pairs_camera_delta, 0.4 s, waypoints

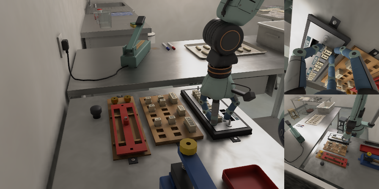R 218 70 690, 10 84 53, -98 18 -9, 30, tips 0 -36 148, 14 8 146, -15 9 147. Base. Camera 420, -3 -89 -46

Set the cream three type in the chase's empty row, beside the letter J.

position x=+0 y=-6 z=-3 grip=-3 thumb thumb_x=+0 thumb_y=+2 thumb_z=+0 index index_x=+0 index_y=-1 index_z=+1 middle middle_x=+2 middle_y=-1 middle_z=+0
